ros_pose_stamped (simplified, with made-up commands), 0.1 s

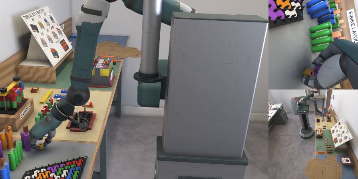R -24 534 840, 33 28 -90, -64 77 0, 7, tips 15 31 124, 15 61 125, 6 44 68. Base. Camera -929 188 1431, 93 3 -37, 4 -100 4
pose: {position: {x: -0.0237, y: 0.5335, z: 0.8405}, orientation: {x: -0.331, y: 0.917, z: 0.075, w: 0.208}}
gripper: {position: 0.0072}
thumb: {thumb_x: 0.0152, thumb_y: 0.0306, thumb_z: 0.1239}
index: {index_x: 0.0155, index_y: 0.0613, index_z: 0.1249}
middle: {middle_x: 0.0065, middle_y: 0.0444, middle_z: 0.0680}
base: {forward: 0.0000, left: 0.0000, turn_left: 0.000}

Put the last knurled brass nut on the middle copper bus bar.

pose: {position: {x: -0.0230, y: 0.5331, z: 0.8462}, orientation: {x: -0.332, y: 0.917, z: 0.076, w: 0.207}}
gripper: {position: 0.0000}
thumb: {thumb_x: 0.0160, thumb_y: 0.0403, thumb_z: 0.1214}
index: {index_x: 0.0165, index_y: 0.0525, index_z: 0.1221}
middle: {middle_x: 0.0065, middle_y: 0.0444, middle_z: 0.0650}
